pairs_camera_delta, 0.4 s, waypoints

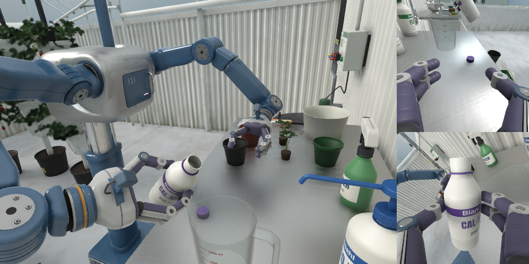R -44 90 427, 75 -9 65, 44 80 -40, 48, tips 0 -33 145, 12 33 146, -12 33 146. L 142 48 708, -51 60 -62, -83 -15 54, 73, tips 0 46 145, 12 -44 146, -12 -44 146. Camera 451, -8 -92 -39

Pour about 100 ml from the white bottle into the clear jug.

R: position x=+9 y=+2 z=-4 rotation rx=+3.5 ry=-1.8 rz=+15.9 grip=-15 thumb thumb_x=+0 thumb_y=+27 thumb_z=-9 index index_x=+0 index_y=-22 index_z=-6 middle middle_x=+0 middle_y=-22 middle_z=-6 | L: position x=+0 y=+0 z=+0 grip=+1 thumb thumb_x=+0 thumb_y=+0 thumb_z=+0 index index_x=+0 index_y=+0 index_z=+0 middle middle_x=+0 middle_y=+0 middle_z=+0
